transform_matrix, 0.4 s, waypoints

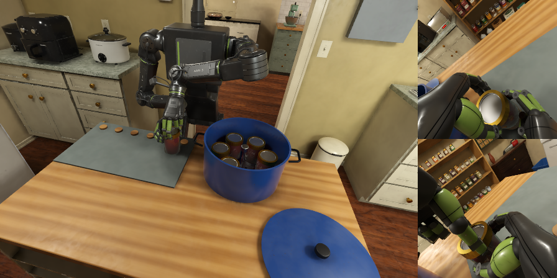R 394 -21 76, 75 58 -31, 60 -80 -1, 61, tips 15 10 124, 23 86 125, 6 86 125, -10 43 56, -22 42 51. L 400 -16 112, 1 2 -100, -100 -6 -1, 64, tips 15 -7 124, 24 -87 125, 6 -86 125, -10 -41 57, -22 -41 52. Base. Camera 1048 237 596, -79 -12 -60, -19 98 5
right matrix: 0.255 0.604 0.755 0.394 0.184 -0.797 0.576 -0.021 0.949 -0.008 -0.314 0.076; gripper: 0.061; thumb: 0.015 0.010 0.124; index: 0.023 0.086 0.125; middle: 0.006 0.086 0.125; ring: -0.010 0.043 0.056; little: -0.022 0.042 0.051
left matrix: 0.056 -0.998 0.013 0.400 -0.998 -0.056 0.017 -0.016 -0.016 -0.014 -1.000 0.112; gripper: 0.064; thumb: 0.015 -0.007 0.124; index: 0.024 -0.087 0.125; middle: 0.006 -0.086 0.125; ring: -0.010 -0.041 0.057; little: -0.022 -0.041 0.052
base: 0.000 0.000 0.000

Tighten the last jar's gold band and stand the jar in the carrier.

right matrix: 0.191 0.796 0.575 0.394 0.237 -0.606 0.760 -0.022 0.952 -0.009 -0.304 0.076; gripper: 0.046; thumb: 0.016 0.040 0.119; index: 0.023 0.074 0.124; middle: 0.006 0.068 0.122; ring: -0.011 0.042 0.056; little: -0.021 0.041 0.051
left matrix: -0.667 -0.745 0.008 0.401 -0.745 0.667 0.011 -0.016 -0.014 0.002 -1.000 0.108; gripper: 0.049; thumb: 0.019 -0.040 0.119; index: 0.022 -0.070 0.124; middle: 0.006 -0.071 0.123; little: -0.021 -0.041 0.051
